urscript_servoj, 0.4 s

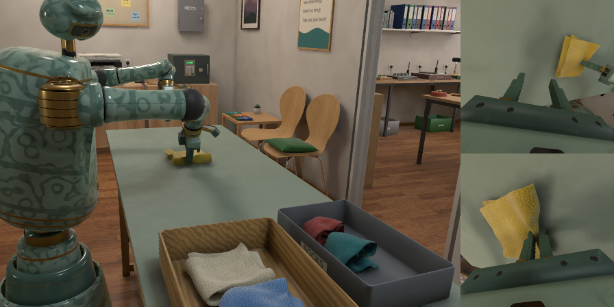R joints 100 -5 -105 73 114 -62 96, 487 165 25, 1 39 -92, -6 -92 -39, 9. L joints 75 78 -55 90 147 -116 51, 465 438 130, 0 -40 -91, -1 -91 40, 50. Torso joints 245. Base. Camera 148 -1268 469, 32 91 -28, 95 -32 2
servoj([1.7465, -0.0920, -1.8241, 1.2813, 1.9947, -1.0839, 1.6812]) # right
rq_move(234) # right
servoj([1.3128, 1.3624, -0.9575, 1.5707, 2.5622, -2.0220, 0.8852]) # left
rq_move(138) # left
set_torso([0.245])
set_base([0.000, 0.000, 0.0000])

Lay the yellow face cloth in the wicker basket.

servoj([1.7520, -0.0834, -1.8126, 1.2965, 1.9872, -1.0706, 1.6837]) # right
rq_move(244) # right
